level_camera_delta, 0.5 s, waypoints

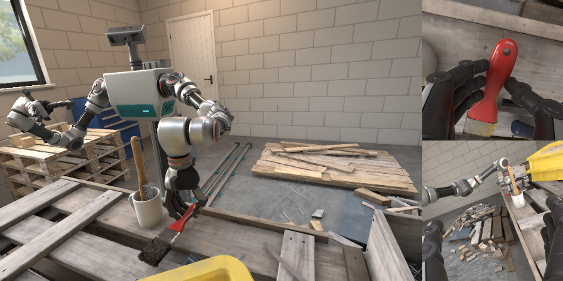R -665 120 862, 90 7 -44, -44 28 -85, 126, tips 0 -75 145, 23 74 147, 0 74 147, -23 74 147. L -98 377 484, 0 100 0, 96 0 -30, 21, tips 0 24 144, 23 -13 146, 0 -15 146, -23 -17 146. Camera 434, -3 33 94, 100 8 0

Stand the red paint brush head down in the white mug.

R500500501 L588475506478543504485t500470486i500518492m500516494r500514494
